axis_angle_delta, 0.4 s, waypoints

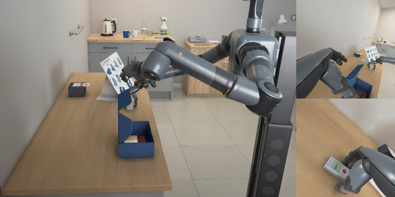R 698 -338 816, 1 1 -100, 95 31 1, 55, tips 17 8 124, 27 80 125, 6 80 125, -16 79 121. L 486 368 1209, -6 -73 -68, -91 32 -26, 87, tips 17 5 124, 28 -98 125, 6 -99 125, -17 -99 121. Base. Camera 284 1442 1519, 15 -93 -34, -99 -17 3

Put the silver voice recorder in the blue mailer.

right position: 0.0 0.0 -0.4; rotation: 0.65 -0.76 -0.03 0.2; gripper: 2.3; thumb: 0.0 1.5 0.0; index: -0.2 -1.3 0.0; middle: 0.0 -1.2 0.0; ring: 0.1 -1.3 0.0
left position: 0.1 -0.1 0.0; rotation: 0.50 0.87 0.01 0.1; gripper: 8.6; thumb: 0.0 0.0 0.0; index: 0.0 0.0 0.0; middle: 0.0 0.0 0.1; ring: 0.0 0.0 0.0
base: 0.0 0.0 0.0
